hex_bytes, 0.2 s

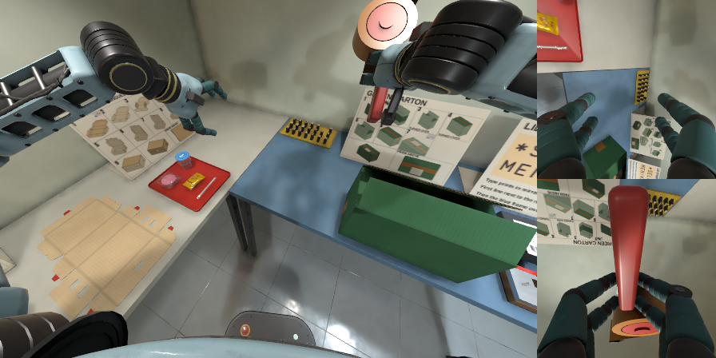R 251 140 423, 25 38 89, -96 0 27, 15, tips 19 -15 129, 19 16 130, -19 16 131, -19 -15 130. L -149 237 439, 30 71 64, 31 -71 63, 81, tips 19 48 131, 19 -48 131, -19 -49 131, -19 49 131. Base. Head 6 49. Camera 581, 0 75 66, 100 0 0

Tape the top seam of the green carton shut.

8017FB808800800800FE88008008008008008008008008008008008007FD80480780080080047580080080080080080080080080080080080060A69E7BB800800
